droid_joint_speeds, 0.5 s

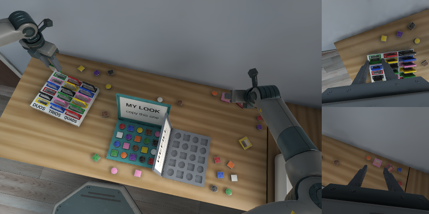R joints 101 66 -123 80 -86 43 5, 700 -583 144, 43 3 -90, 15 -99 4, 62. L joints 80 32 -89 75 82 -83 29, 718 237 116, 1 0 -100, -23 -97 0, 45. Torso joints 709. Camera 251 -254 978, 38 -2 -93, 14 -99 7

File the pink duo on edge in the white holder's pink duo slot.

[-0.34, -0.29, 0.04, -0.43, 0.06, -0.18, 0.35, 0.52, 0.00, 0.00, 0.00, 0.01, 0.00, 0.00, 0.01, 0.69, 0.000]
